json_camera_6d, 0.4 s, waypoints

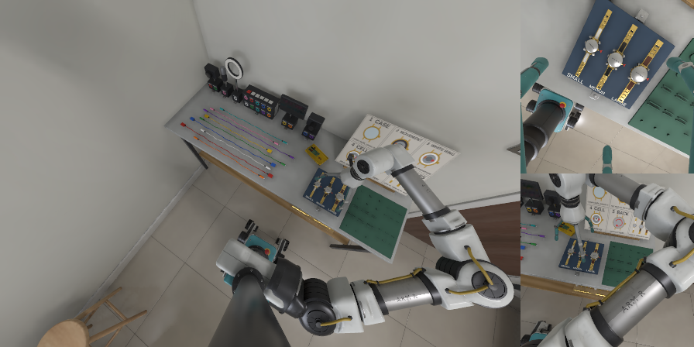R 352 72 812, 1 36 93, 85 50 -20, 175, tips 0 -96 200, 84 48 199, -84 49 199. Base. Camera 952, -1 -36 -93
{"arm": {"position": [0.352, 0.072, 0.812], "rotation": [0.533, -0.790, 0.303, 0.846, 0.495, -0.198], "gripper": 0.175, "thumb": [0.000, -0.096, 0.200], "index": [0.084, 0.048, 0.199], "middle": [-0.084, 0.049, 0.199]}, "base": [0.000, 0.000, 0.000]}

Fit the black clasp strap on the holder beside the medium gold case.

{"done": true}
